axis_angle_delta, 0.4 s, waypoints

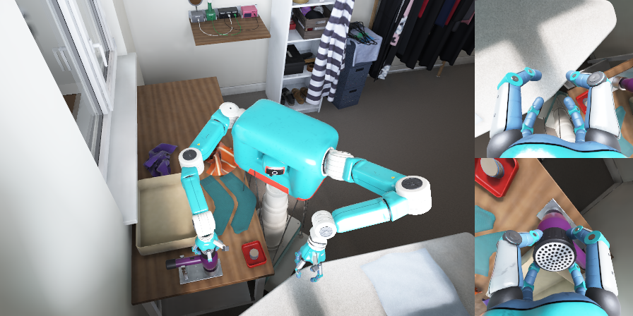R 545 -11 187, 0 0 -100, 76 -65 0, 50, tips 0 -31 122, 32 0 123, 0 33 122, -31 0 122. L 440 352 280, 37 5 -93, 87 -37 33, 53, tips 0 33 123, 34 0 123, 0 -34 123, -33 0 123. Base. Camera 952 431 1382, -54 -39 -74, -58 81 0

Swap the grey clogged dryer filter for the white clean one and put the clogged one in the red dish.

right position: 0.0 -0.1 0.1; rotation: -0.01 -0.01 -1.00 28.4; gripper: 3.6; thumb: 0.0 2.6 -1.2; index: -3.8 0.0 -2.0; middle: 0.0 -3.7 -1.9; ring: 3.6 0.0 -1.9
left position: 0.0 0.0 0.0; gripper: 5.4; thumb: 0.0 0.0 0.0; index: 0.0 0.0 0.0; middle: 0.0 0.0 0.0; ring: 0.0 0.0 0.0
base: 0.0 0.0 0.0
